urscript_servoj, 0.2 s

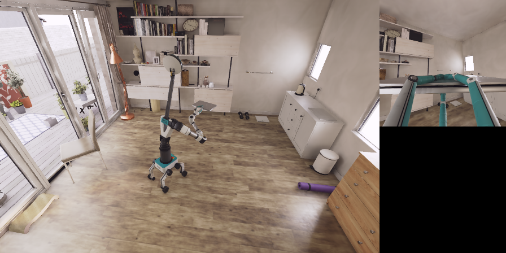R joints 59 37 -56 127 -43 -64 -164, 722 -102 1072, 94 6 34, 23 -85 -47, 12, tips 0 0 197, 2 6 198, -26 16 198. Torso joints 149. Base. Camera -1150 -1544 2214, 62 57 -54, 67 -74 0
servoj([1.0278, 0.6512, -0.9786, 2.2094, -0.7450, -1.1106, -2.8613])
rq_move(238)
set_thumb([0.000, 0.000, 0.197])
set_index([0.002, 0.006, 0.198])
set_middle([-0.026, 0.016, 0.198])
set_torso([0.149])
set_base([0.000, 0.000, 0.0000])

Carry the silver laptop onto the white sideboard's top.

servoj([1.0219, 0.6503, -0.9743, 2.1955, -0.7821, -1.0920, -2.8384])
rq_move(203)
set_thumb([0.000, 0.023, 0.186])
set_index([-0.029, -0.016, 0.179])
set_middle([0.014, -0.009, 0.183])
set_base([0.065, -0.001, -0.0043])
